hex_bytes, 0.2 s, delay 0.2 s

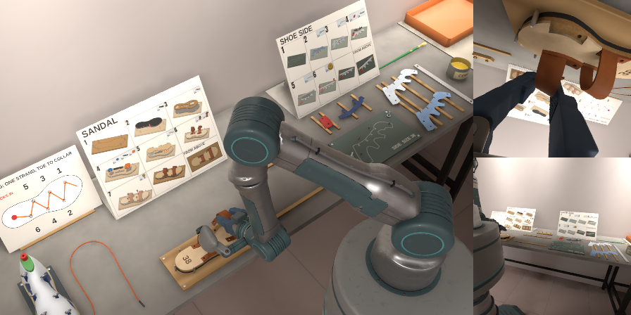R -38 1257 877, -49 57 66, -80 1 -60, 27. Base. Camera 1354, 0 75 66, 100 0 0

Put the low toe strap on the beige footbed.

8197FD80A800800800FFF800800800
